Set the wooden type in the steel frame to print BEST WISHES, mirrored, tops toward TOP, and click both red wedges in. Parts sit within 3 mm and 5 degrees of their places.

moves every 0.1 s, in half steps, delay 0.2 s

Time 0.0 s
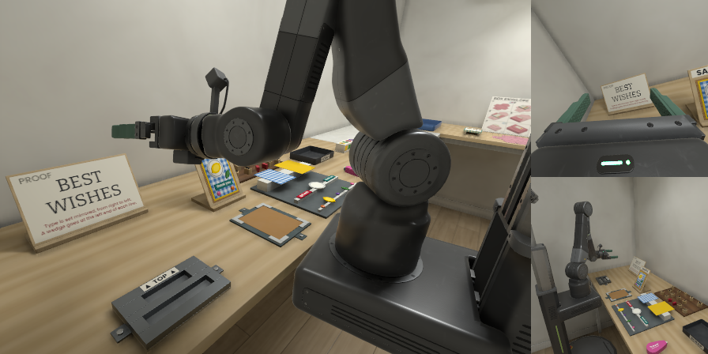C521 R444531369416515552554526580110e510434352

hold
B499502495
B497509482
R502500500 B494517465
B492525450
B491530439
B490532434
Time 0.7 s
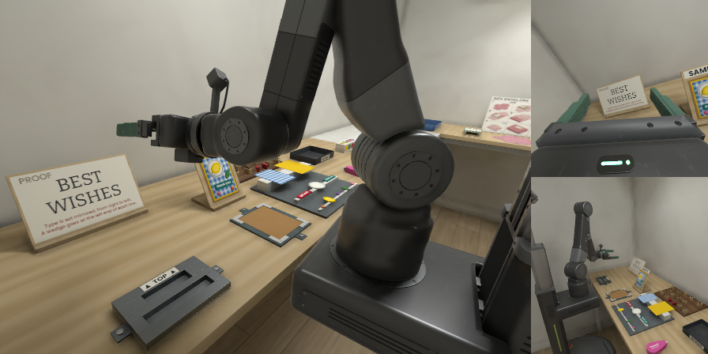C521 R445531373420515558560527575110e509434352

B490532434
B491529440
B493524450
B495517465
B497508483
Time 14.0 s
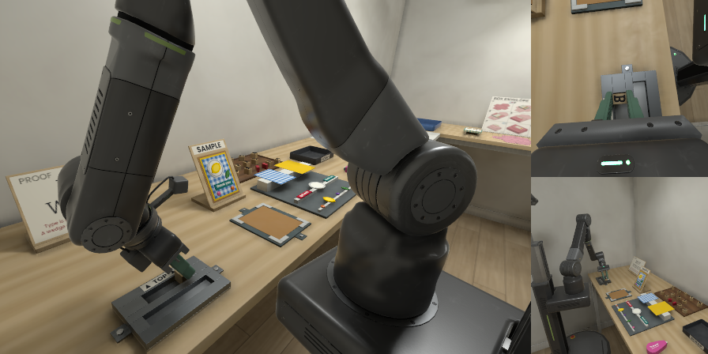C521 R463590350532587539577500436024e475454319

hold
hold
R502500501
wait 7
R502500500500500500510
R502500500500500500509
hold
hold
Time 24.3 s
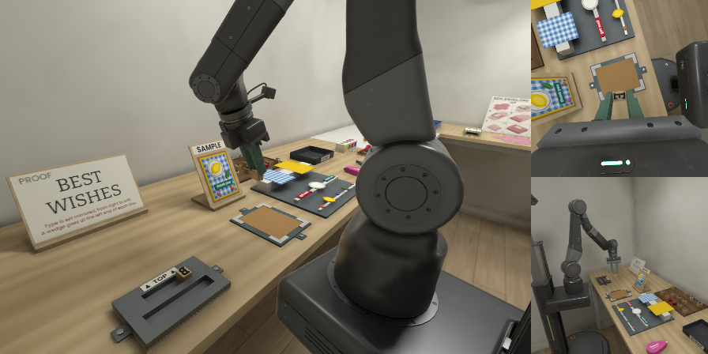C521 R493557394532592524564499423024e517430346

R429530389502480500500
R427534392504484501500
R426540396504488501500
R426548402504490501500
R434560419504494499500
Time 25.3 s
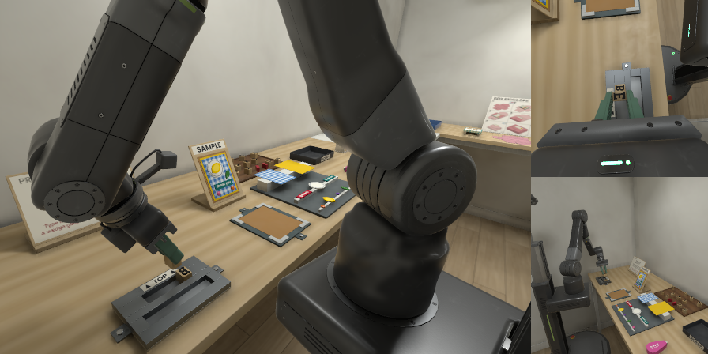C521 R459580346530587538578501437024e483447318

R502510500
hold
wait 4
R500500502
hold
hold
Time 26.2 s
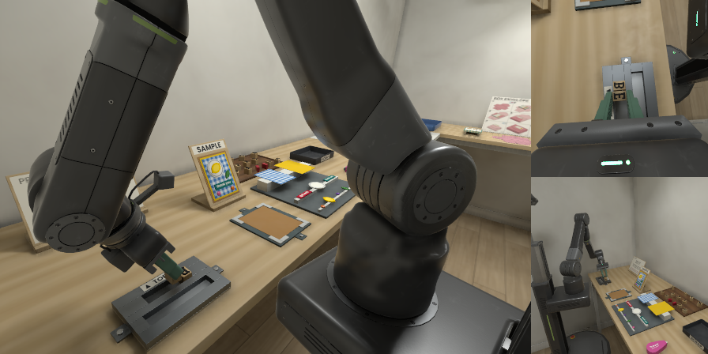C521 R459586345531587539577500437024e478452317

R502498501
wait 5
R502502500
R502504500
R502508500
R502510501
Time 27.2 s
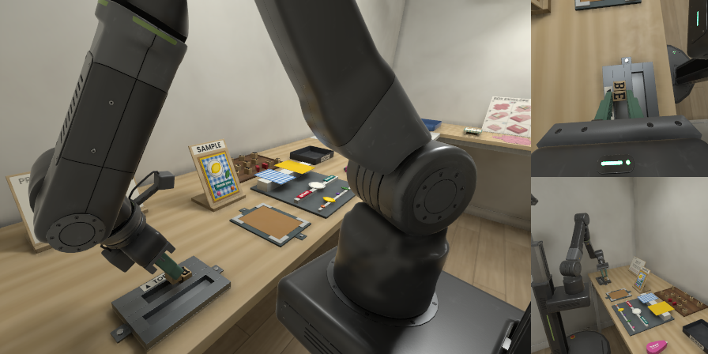C521 R459586346531587539577500437024e478452317

R502510501
R502510501500502500500
R502510501
R500510502
R502508501
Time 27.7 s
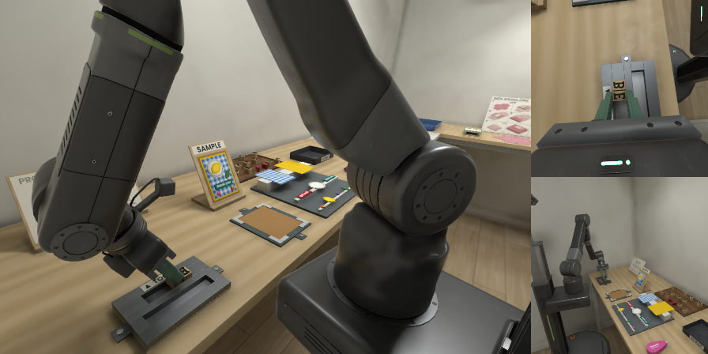C521 R459589346532587538577500436024e475454316

R503506503
R505502505
hold
hold
hold
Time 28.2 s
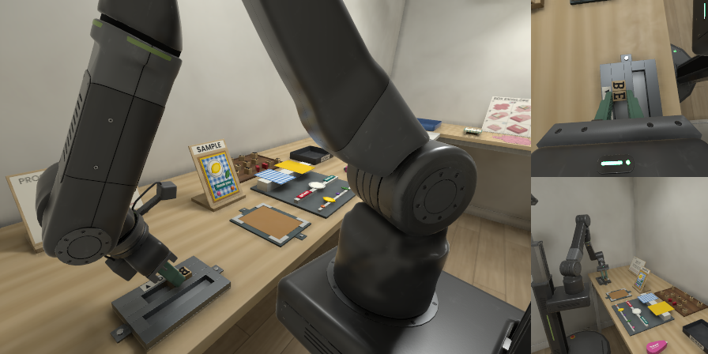C521 R459591346532587538577500436024e474455316

R502502501500500500510
R502502501500500500509
hold
hold
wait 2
R502488501
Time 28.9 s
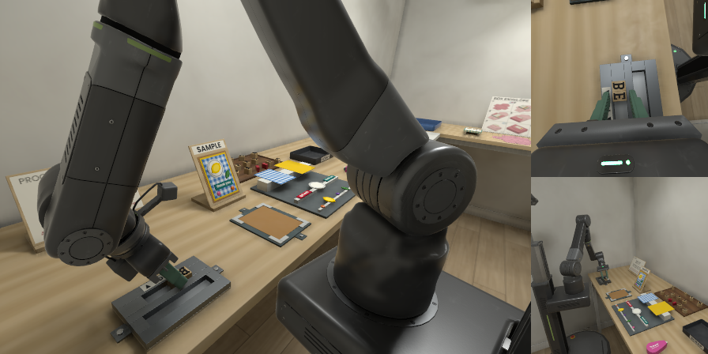C521 R459591346532587538577500436033e474455316

R500470502
R512452509497512507500
R531440528494534520500
R553442549494554526500
R569454566492570529500
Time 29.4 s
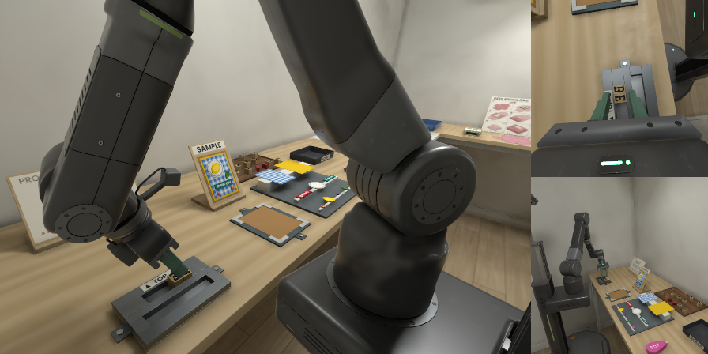C521 R461584348531588535572502431033e479450319

R573468573492578529500
R570476572494578526500
R565480567496578526500
R561482566498580527500
R560484564500580527500
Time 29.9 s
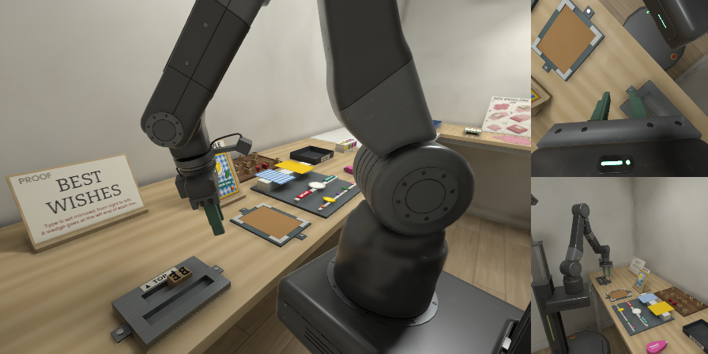C521 R479574366522597511512508401033e501435338

R557486560502578524500
R555486559502578524500
R554486561503580522500
R552486562503580522500
R550488562503580522500
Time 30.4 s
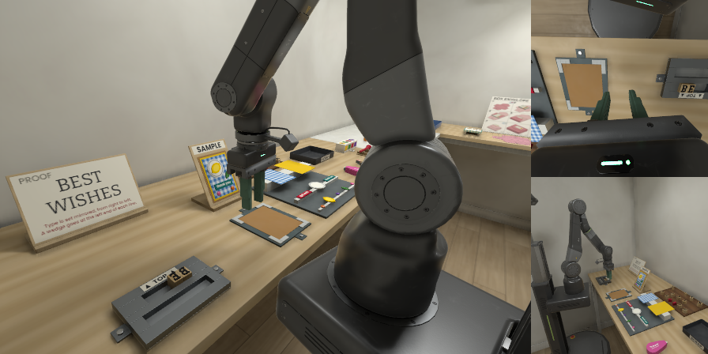C521 R494570383500600501439501421033e519430348

R547488567503580520500
R540490575503580520500
R534492582501582520500
R525494589499582521500
R513494598495580522500
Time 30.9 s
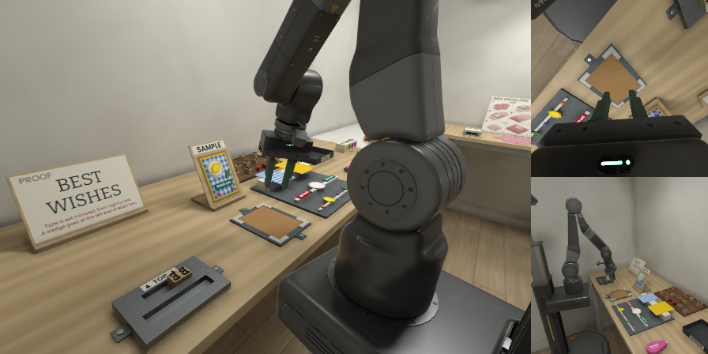C521 R506567401483598509402485484033e530428352

R499498607491578523500
R480502616487576524500
R462508620482572527500
R447510617476566528500
R436512614472560529500
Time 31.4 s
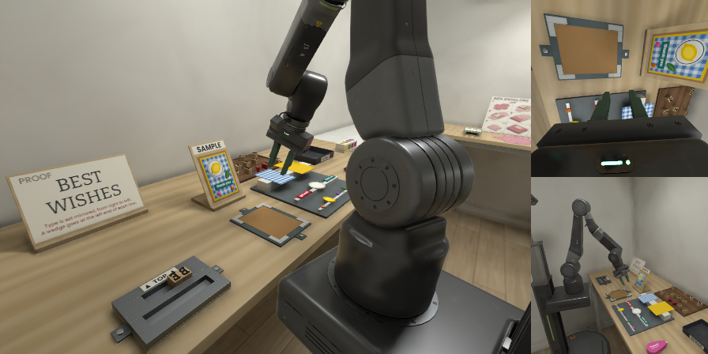C521 R507566427474595517419469550033e530432367

R432514611469554532500
R429516609469548532500
R429518609468542530500
R426520606468536530500
R431524599472530529500
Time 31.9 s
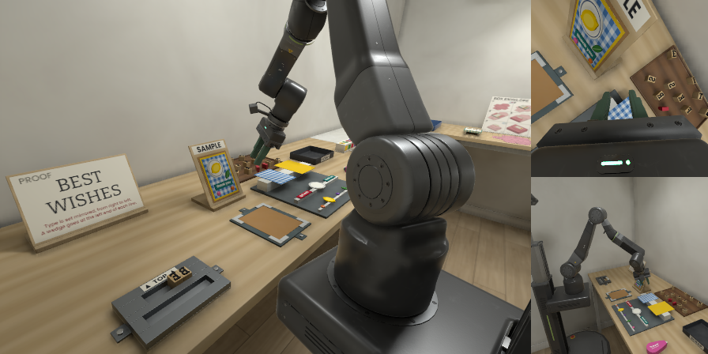C521 R488571461454588509472476593033e524445393

R436532587475524526500
R449538563480518519500
R469544534484514512500
R486538511491510506500
R496528501497504503500
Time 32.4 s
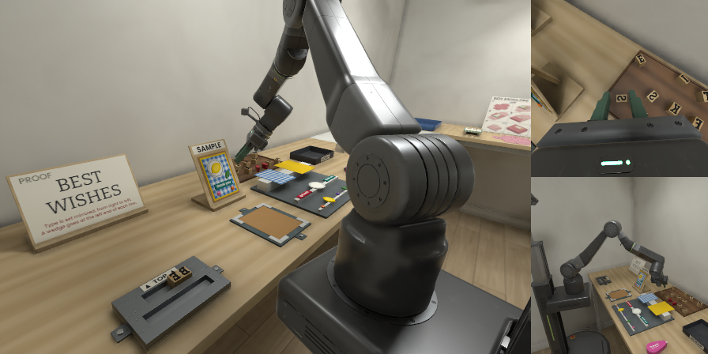C521 R472580484437578501499497600033e519467415

R498516499
hold
hold
hold
hold
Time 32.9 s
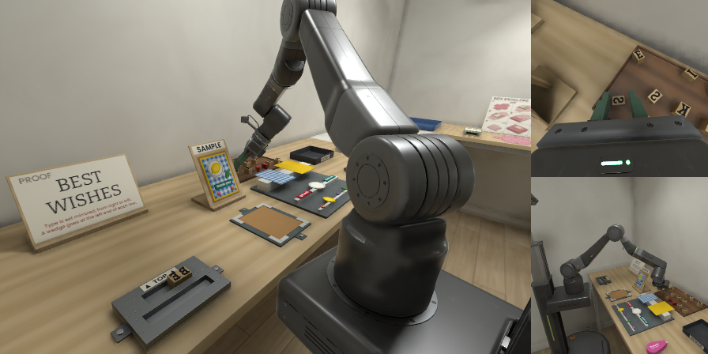C521 R471585485436577501502500600033e518473419

R499498496
R499498494
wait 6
R501504496500502500500
R501512496
R499518496500502500500
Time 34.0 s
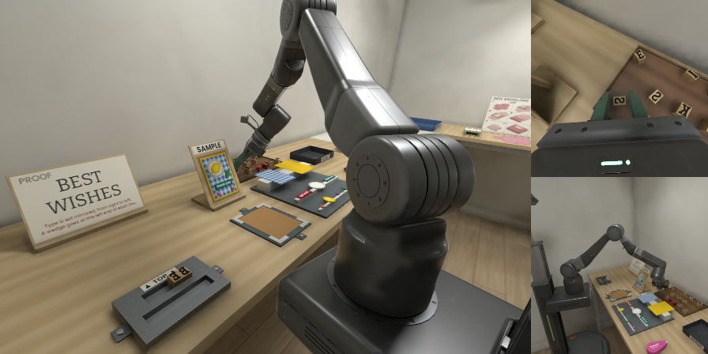C521 R471585485436577501502500600033e518472419

R500518498
R499512496
R501506498
hold
R500500498
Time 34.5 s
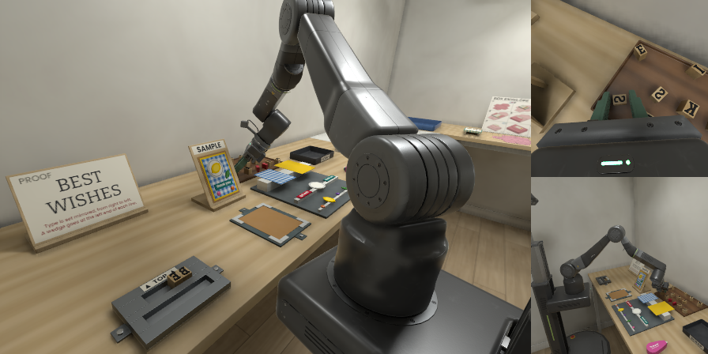C521 R471590484436577502503500600033e518475421

hold
hold
R500498498500500500485
hold
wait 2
R501494498
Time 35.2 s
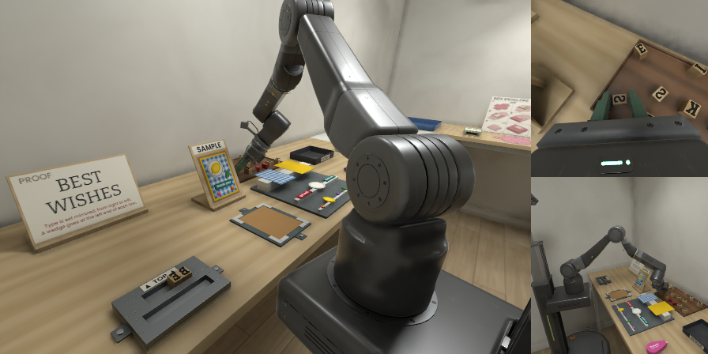C521 R471590484436577501503501600027e518475421

R501480498
R501462496502500500493
R508442490502502501504
R520432481505502503500
R546432458503504503500
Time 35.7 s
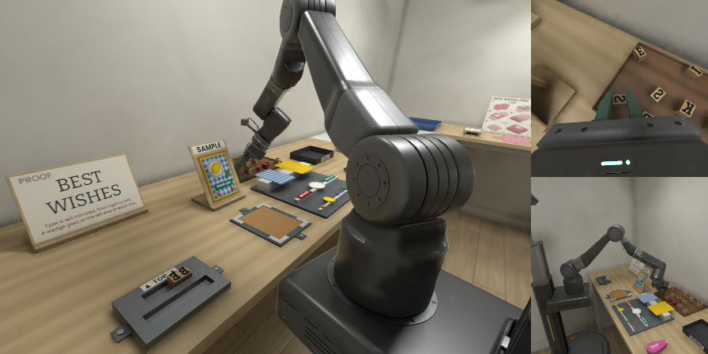C521 R471586484436577502503500600024e518472419

R566442433499506502500
R569460408496506501500
R558480388494504499500
R545494376491502498500
R532502373489500498500
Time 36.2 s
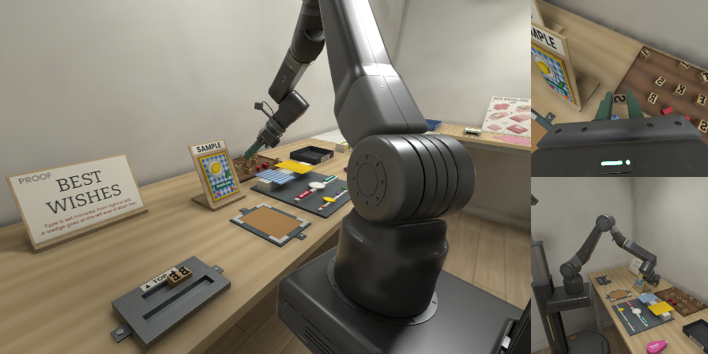C521 R484571471434575506508499600024e528455406

R514506369492496500500
R495510368492490500500
R479512367494484499500
R465512370494480499500
R458512372496478499500
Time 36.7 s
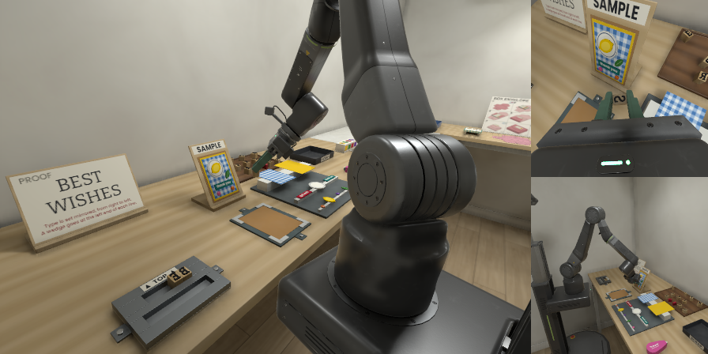C521 R490571437435576499506506600024e531444393

R452514374498474500500
R446514377500470500500
R443514380500466500500
R443514380502464501500
R443514382502462501500
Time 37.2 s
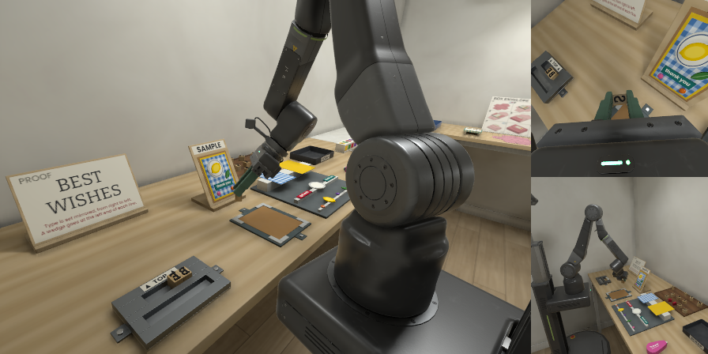C521 R479575403437576483484509598024e522441384

R445512379502460501500
R447512379505458503500
R451508378505458505500
R453506380505458505500
R463504385506460507500
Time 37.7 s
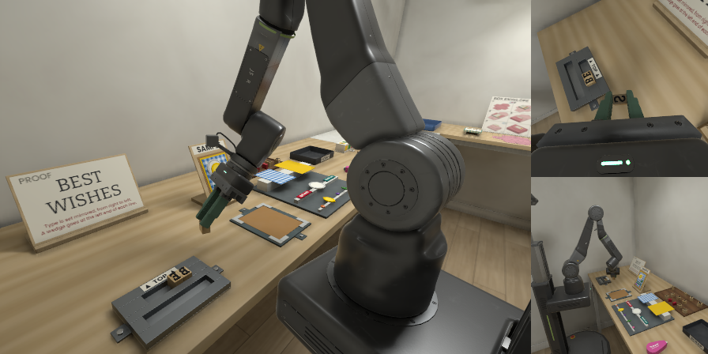C521 R464579371446577465451505587024e505442374

R474504397503464505500
R483514426500474502500
R489524455500484500500
R495524481
R499518496
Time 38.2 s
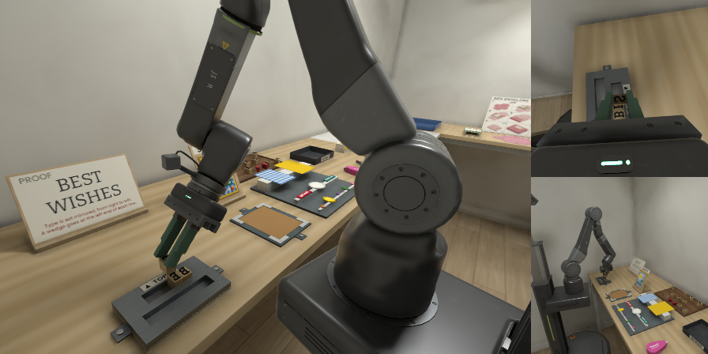C521 R455581343458577452425500566024e492443360

R502510501
hold
hold
hold
hold
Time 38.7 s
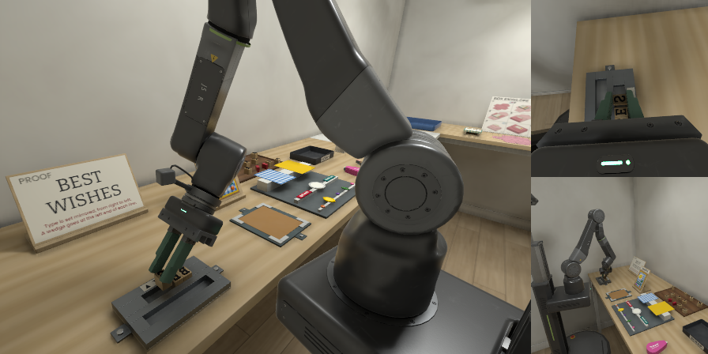C521 R455586340459577450423500564024e487447361

hold
R502500501
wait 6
R502500500
R502504501
R502506501500498500500
R502508500
R502510500
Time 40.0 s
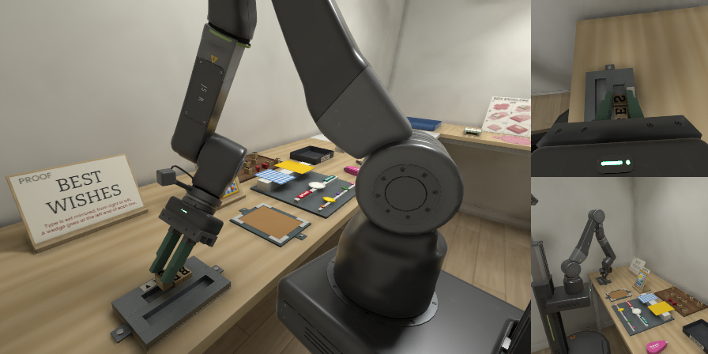C521 R455586341459577450423500564024e487447362

R502510500
R502510501
R502510501
R502508501
R503506503
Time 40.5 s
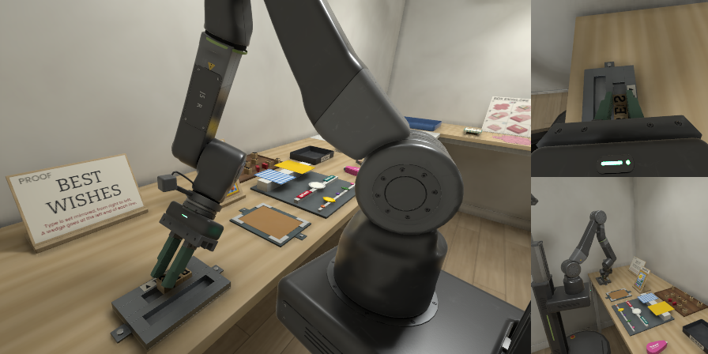C521 R455589341460577450422500563024e484450364

R505504503
hold
hold
R502500500500500500500
hold
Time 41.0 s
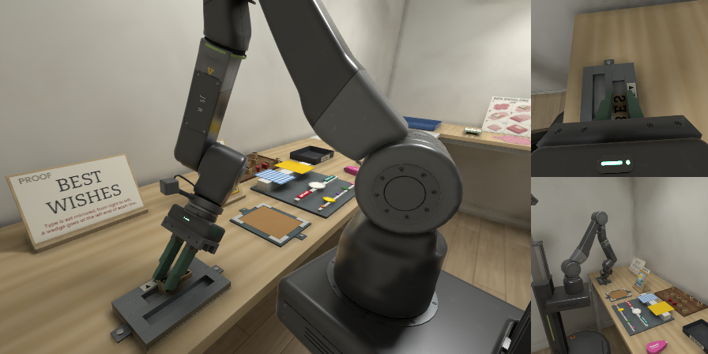C521 R455590341459576450423500563024e483451365

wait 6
R502498500500500500510
R502498500500500500508
hold
hold
hold
R502488500
R502470501502500500500
R510454526504514499500
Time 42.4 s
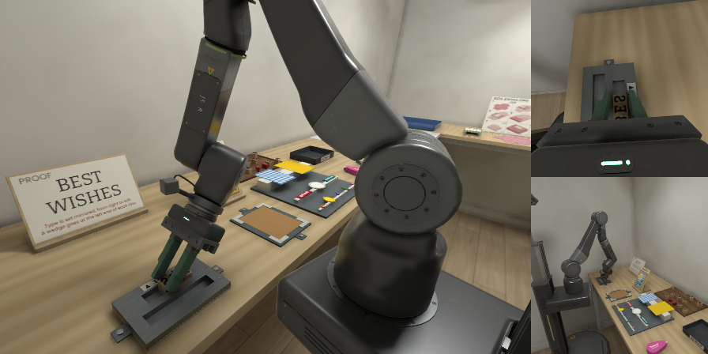C521 R455590341459576450423500563032e483451365

R523450562504534499500
R536452598503552497500
R543460619505564495500
R545466629503570495500
R546468633503572497500
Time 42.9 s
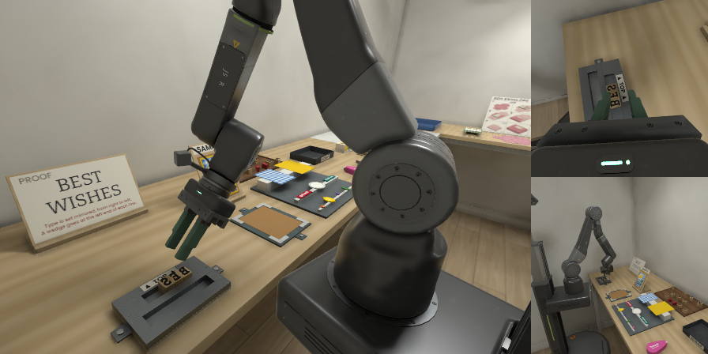C521 R458581350452578459434500575032e499441364

R548470635502574500500
R548470635500574502500
R549470636501574504500
R547470637501572506500
R547470637502572508500
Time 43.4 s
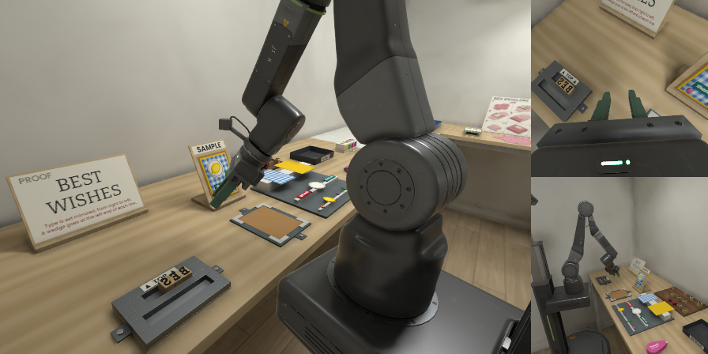C521 R472571389439579501501500600032e521433366

R545470637502572510500
R543472638505566511500
R541474640508560508500
R537476641515550501500
R531480641520538491500
